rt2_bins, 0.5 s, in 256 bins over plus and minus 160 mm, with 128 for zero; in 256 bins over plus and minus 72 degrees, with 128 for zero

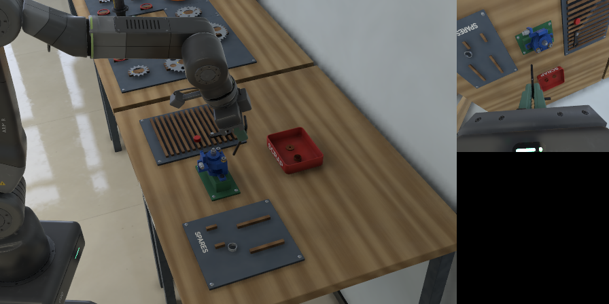R 571 135 179, 25 27 -93, -18 96 23, 5. Base. Camera 662 -853 941, -9 77 -63, 100 8 -5

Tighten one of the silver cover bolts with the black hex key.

0 89 157 121 112 96 156 255 128 128 128
